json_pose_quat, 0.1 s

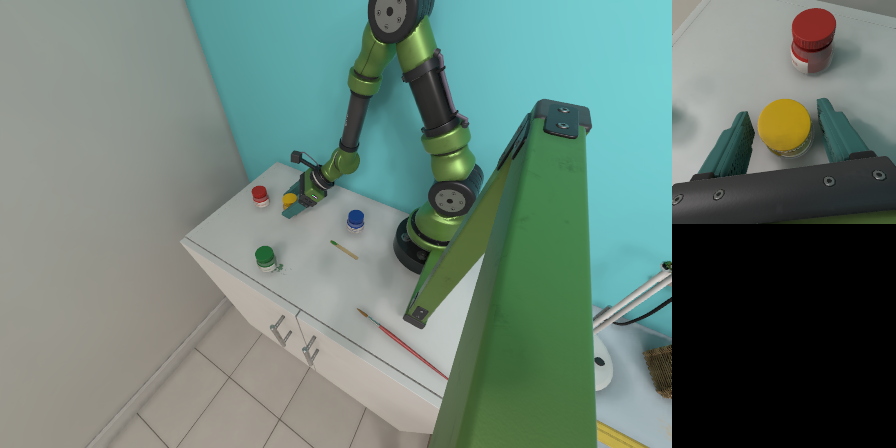R 394 77 31, 61 43 -67, 57 -82 0, 65. Camera 19 434 542, 33 -55 -77, -86 -51 0
{"arm": {"position": [0.394, 0.077, 0.031], "rotation": [0.122, -0.871, -0.274, -0.389], "gripper": 0.065}}

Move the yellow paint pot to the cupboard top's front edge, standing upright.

{"arm": {"position": [0.393, 0.077, 0.031], "rotation": [0.121, -0.871, -0.274, -0.389], "gripper": 0.025}}
